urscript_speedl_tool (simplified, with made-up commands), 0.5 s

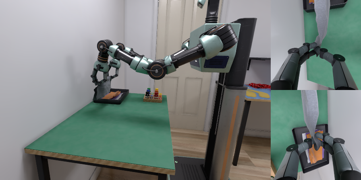R -187 188 1094, -32 94 -9, -93 -30 21, 0, tips 0 -6 142, 12 7 145, -12 8 145. L -228 187 903, -26 94 22, 93 31 -21, 0, tips 0 6 143, 12 -5 145, -12 -6 145. Base. Camera 386, 0 24 97, 100 -2 0

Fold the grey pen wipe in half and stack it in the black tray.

right: speedl(in_tool([-0.001, 0.000, 0.000, 0.00, 0.00, 0.00]), a=5)
right: rq_move(255)
right: set_thumb([0.000, 0.000, 0.000])
right: set_index([0.000, 0.000, 0.000])
right: set_middle([0.000, 0.000, 0.000])
left: speedl(in_tool([0.001, 0.000, 0.000, 0.00, 0.00, 0.00]), a=5)
left: rq_move(255)
left: set_thumb([0.000, 0.000, 0.000])
left: set_index([0.000, 0.000, 0.000])
left: set_middle([0.000, 0.000, 0.000])
set_base([-0.047, -0.252, -0.070])
